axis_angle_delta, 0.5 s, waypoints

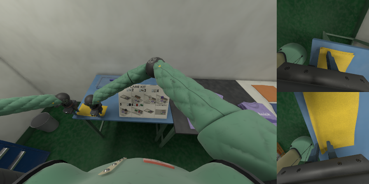R 534 346 25, -1 1 -100, 100 -9 -1, 25. L 554 561 24, 0 0 -100, 100 -8 0, 25. Base. Head 0 48. Camera 141 10 774, 66 -1 -75, 0 -100 1

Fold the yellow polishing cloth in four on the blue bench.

right position: -1.4 -0.3 3.1; gripper: 2.5
left position: -1.4 -0.2 2.5; rotation: -0.03 0.03 -1.00 2.3; gripper: 2.7
base: 0.0 0.0 0.0
